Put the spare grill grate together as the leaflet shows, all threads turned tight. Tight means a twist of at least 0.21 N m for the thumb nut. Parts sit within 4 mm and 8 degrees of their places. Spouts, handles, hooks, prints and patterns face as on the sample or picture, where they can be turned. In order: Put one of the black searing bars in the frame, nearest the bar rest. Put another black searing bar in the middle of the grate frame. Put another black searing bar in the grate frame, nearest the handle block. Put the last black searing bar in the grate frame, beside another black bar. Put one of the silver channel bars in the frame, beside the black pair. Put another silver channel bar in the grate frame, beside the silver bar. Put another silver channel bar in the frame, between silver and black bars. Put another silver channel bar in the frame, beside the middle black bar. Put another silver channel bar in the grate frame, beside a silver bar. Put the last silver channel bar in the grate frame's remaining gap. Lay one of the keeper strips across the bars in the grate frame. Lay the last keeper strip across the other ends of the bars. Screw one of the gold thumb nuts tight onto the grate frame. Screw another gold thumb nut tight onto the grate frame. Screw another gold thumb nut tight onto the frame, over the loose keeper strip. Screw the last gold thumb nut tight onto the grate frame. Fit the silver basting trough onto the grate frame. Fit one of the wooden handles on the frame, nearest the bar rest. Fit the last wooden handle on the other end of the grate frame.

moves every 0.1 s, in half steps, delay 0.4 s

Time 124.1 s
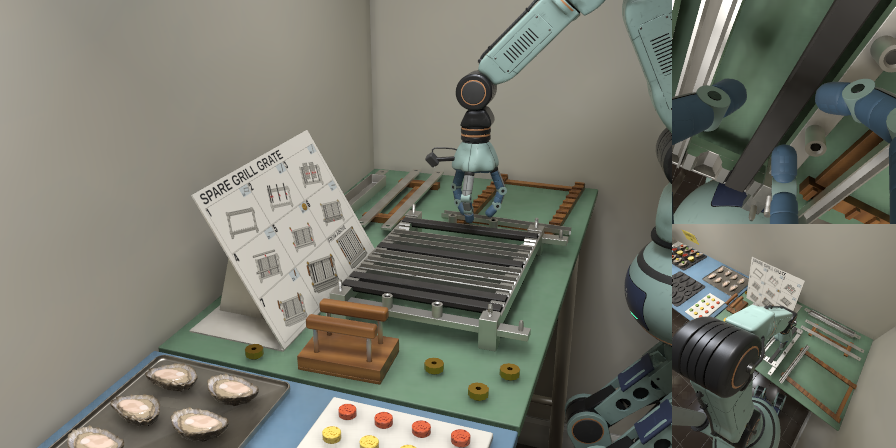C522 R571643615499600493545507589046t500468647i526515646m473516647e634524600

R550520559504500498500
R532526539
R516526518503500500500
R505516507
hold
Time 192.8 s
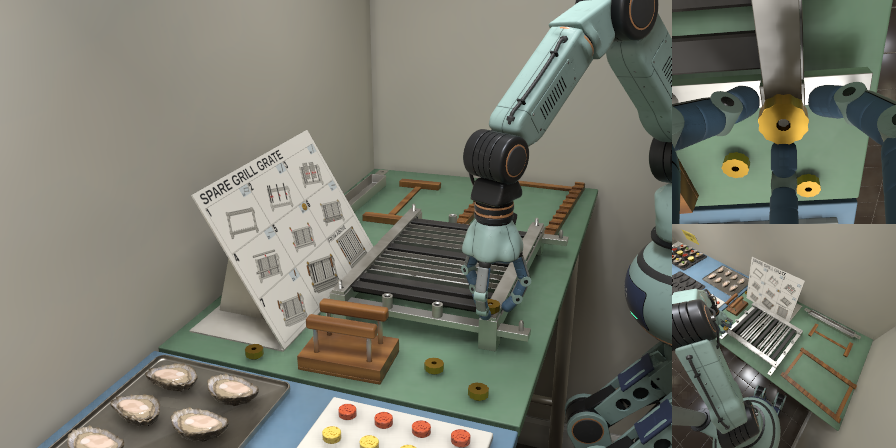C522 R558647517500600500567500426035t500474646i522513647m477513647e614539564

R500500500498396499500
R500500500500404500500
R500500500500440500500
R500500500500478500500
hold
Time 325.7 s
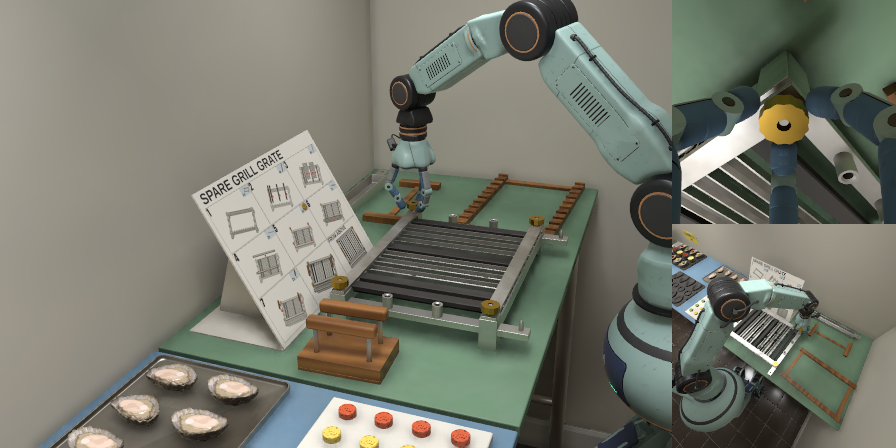C522 R537646636500600500599500517033t500475646i521512647m479512647e586545575

R500500500498388499500
R500500500499388502500
R500500500499388502500
R500500500500390500500
R500500500500388500500
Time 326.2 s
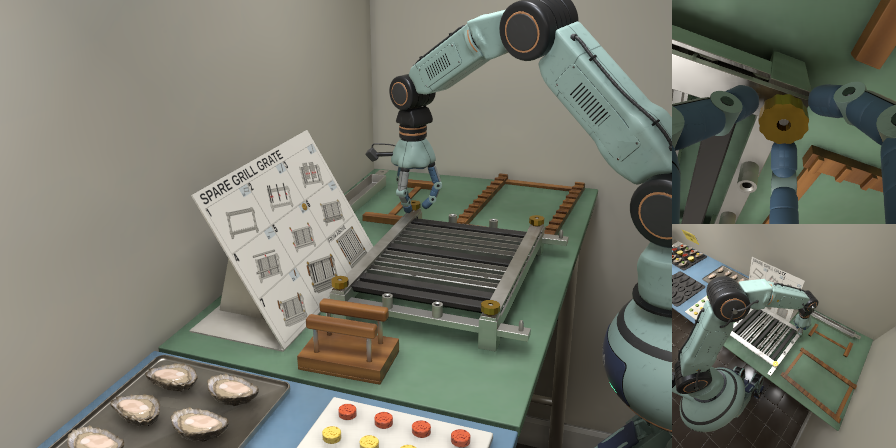C522 R537646636501600500536499593036t500474646i522513647m478513647e586546575

R500500500498390499500
R500500500498390499500
R500500500499390502500
R500500500499390502500
R500500500500388500500
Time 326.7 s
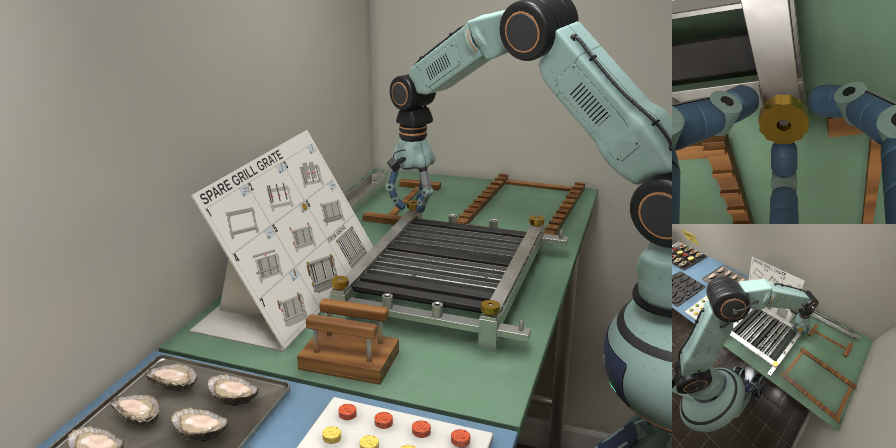C522 R537646636500600500436500577036t500474646i522513647m478513647e586546575

R500500500500390500500
R500500500500388500500
R500500500500390500500
R500500500500390500500
R500500500500392500500
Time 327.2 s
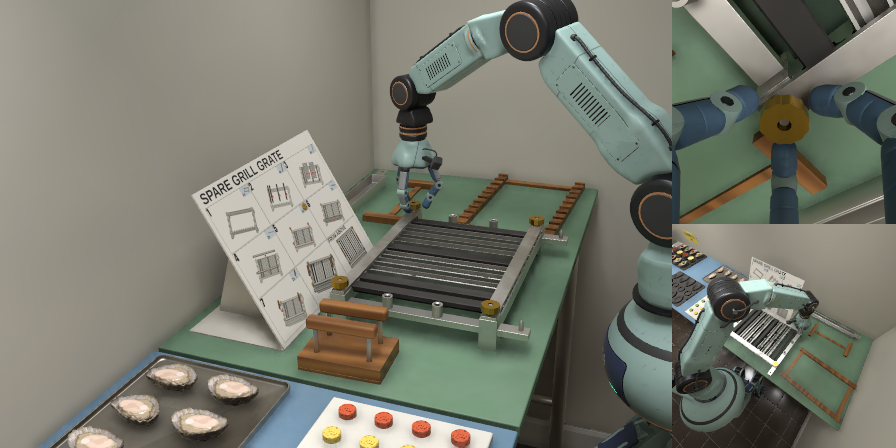C522 R537646636500600500401500484036t500474646i522513647m478513647e586546575

R500500500500388500500
R500500500500386500500
R500500500500390500500
R500500500500396500500
R500500500500434500500
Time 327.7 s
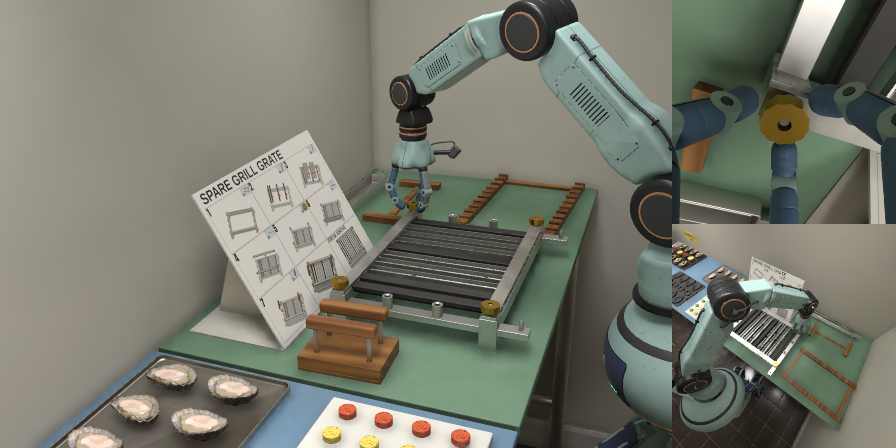C522 R537646636500600500464500407036t500474646i522513647m478513647e586545575

hold
hold
R500500500500500500500
hold
Rt500505500i495497500m505497500
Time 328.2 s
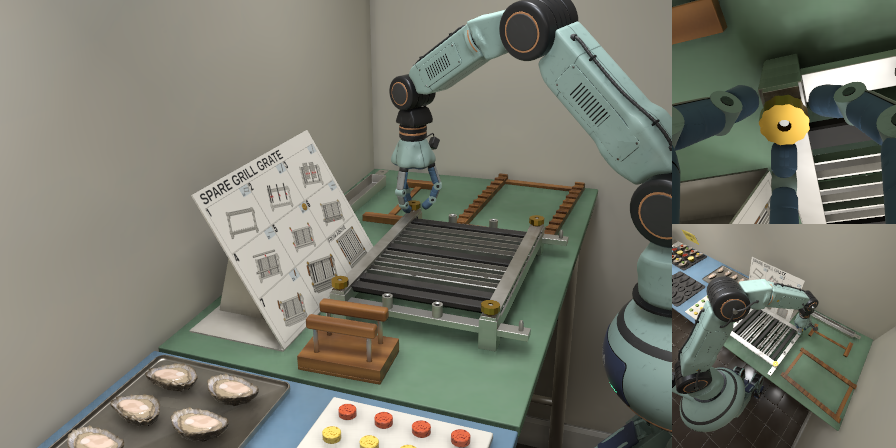C522 R537646636500600501543500410036t500474646i522513647m478513647e586545575

hold
R500500500500502500500t500505500i495497500m505497500
Rt500505500i495497499m505497499
Rt500501500i497499499m502499499
R500500500500502500500t500505498i491495496m509495496
R500500500500510500500t500511495i484491492m515491492
R500500500500546500500t500514493i481489489m519489489
